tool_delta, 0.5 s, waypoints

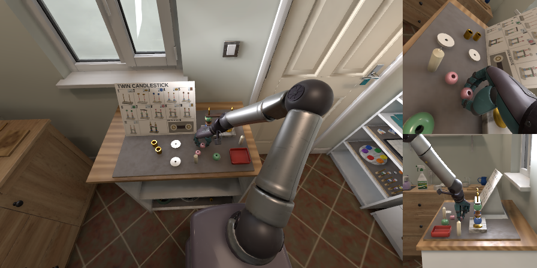R 7 722 495, 0 100 0, -98 0 22, 23, tips 15 26 124, 24 65 126, 6 64 125, -10 42 56, -22 42 51. Base. Head -4 52. Camera 754, 0 78 62, 100 0 0

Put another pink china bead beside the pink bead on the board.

R501499468500500500512t500492500i500509500m500509501r500500501l501500500 B500500500
